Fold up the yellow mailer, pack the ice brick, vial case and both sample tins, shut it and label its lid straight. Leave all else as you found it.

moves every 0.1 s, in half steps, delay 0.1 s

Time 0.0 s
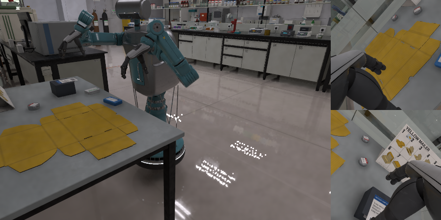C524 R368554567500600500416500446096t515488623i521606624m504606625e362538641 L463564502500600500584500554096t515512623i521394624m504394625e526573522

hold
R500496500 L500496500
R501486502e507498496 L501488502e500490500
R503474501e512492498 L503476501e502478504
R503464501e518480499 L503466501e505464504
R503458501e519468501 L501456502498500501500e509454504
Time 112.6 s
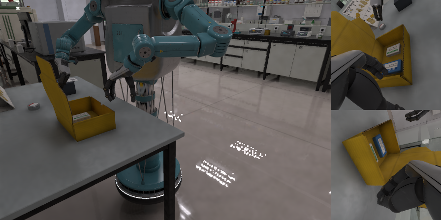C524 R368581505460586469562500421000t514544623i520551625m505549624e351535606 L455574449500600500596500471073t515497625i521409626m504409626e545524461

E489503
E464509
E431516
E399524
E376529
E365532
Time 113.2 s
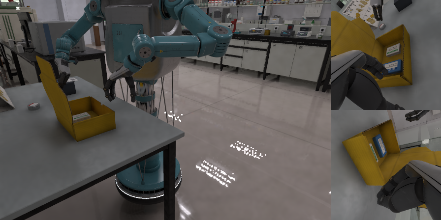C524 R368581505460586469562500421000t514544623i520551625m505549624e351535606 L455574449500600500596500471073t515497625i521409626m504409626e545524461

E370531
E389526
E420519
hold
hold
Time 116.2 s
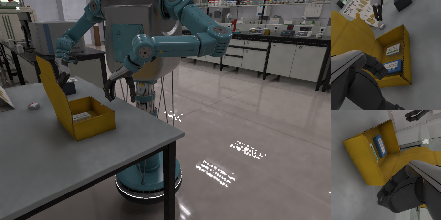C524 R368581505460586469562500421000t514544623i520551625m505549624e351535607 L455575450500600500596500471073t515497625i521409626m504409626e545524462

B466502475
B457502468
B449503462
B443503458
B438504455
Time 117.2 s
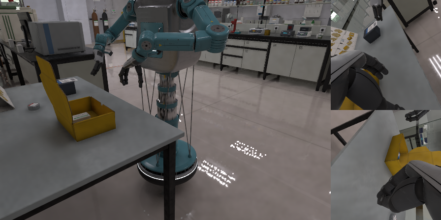C524 R393581578453586482537500407000t514544623i520551625m505549624e405535680 L460574500500600500583500445073t515497625i521409626m504409626e550524486

B445503459
B452503464
B459502470
B468501477
B478501484
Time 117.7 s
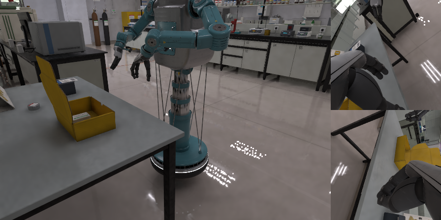C524 R413581612451586489523500403000t514544623i520551625m505549624e440535711 L469574525500600500574500433073t515497625i521409626m504409626e555524497

B489501491
hold
hold
hold
hold
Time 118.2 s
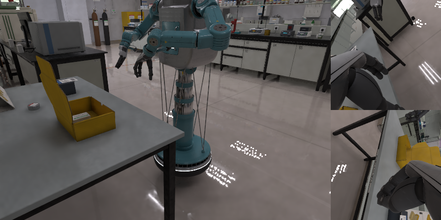C524 R418581618450586490520500402000t514544623i520551625m505549624e448535716 L471574529500600500572500431073t515497625i521409626m504409626e556524499

hold
hold
hold
B500500499
B500500495
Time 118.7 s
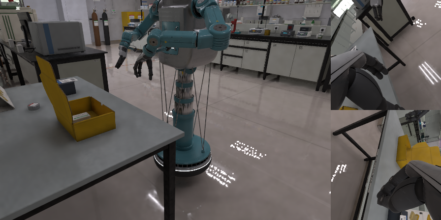C524 R418581618450586490520500402000t514544623i520551625m505549624e448535716 L471574529500600500572500431073t515497625i521409626m504409626e556524499

B500500488
B500500481
B500500476
B500500470
B500500464
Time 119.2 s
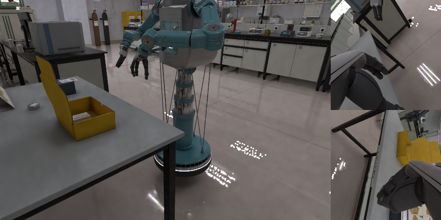C524 R418581626450586494513500401000t514544623i520551625m505549624e453535721 L465574534500600500567500426073t515497625i521409626m504409626e549524498

B500500458
B500500453
B500500448
B500500443
B500500439
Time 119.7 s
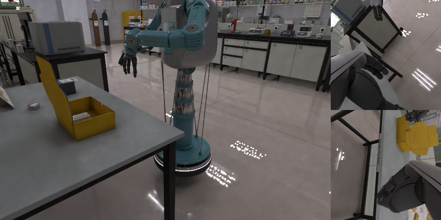C524 R420581646450586503496500400000t514544623i520551625m505549624e470535732 L449574547500600500553500415073t515497625i521409626m504409626e528524497

B500500435
B500500431
B500500427
B500500425
B500500422
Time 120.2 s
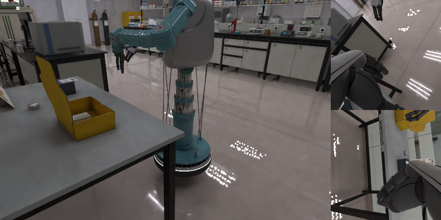C524 R429581674452586515470500405000t514544623i520551625m505549624e499535745 L432574571500600500529500404073t515497625i521409626m504409626e496524502

B500500420
B500500418
B500500417
B500500416
B500500416
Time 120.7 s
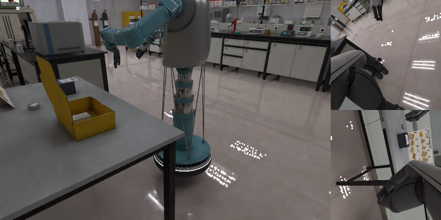C524 R449581704459586529442500419000t514544623i520551625m505549624e537535749 L420574605500600500499500400073t515497625i521409626m504409626e460524519

B500500416
B500500416
B500500417
B500500419
B500500421
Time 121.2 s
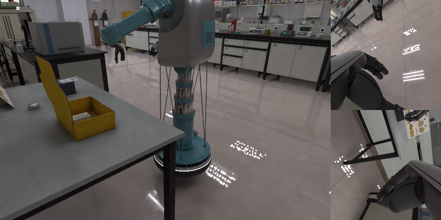C524 R478581726471586541419500441000t514544623i520551625m505549624e576535741 L419574641500600500467500406073t515497625i521409626m504409626e430524548

B500500424
B500500427
B500500429
B500500433
B500500437
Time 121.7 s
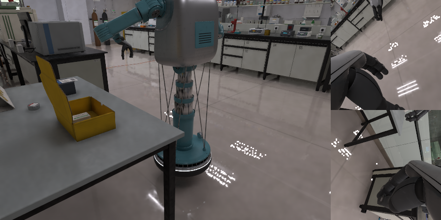C524 R508581737483586548406500466000t514544623i520551625m505549624e607535723 L428574672500600500442500419073t515497625i521409626m504409626e412524580

B500500442
B500500446
B500500451
B500500456
B500500462
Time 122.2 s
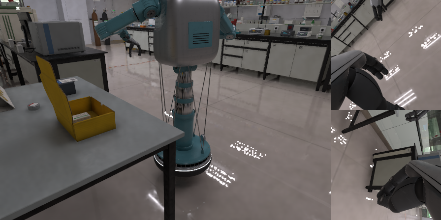C524 R532581740494586550401500487000t514544623i520551625m505549624e627535705 L440574693500600500426500433073t515497625i521409626m504409626e405524608

B500500468
B500500474
B500500480
B500500486
B500500492
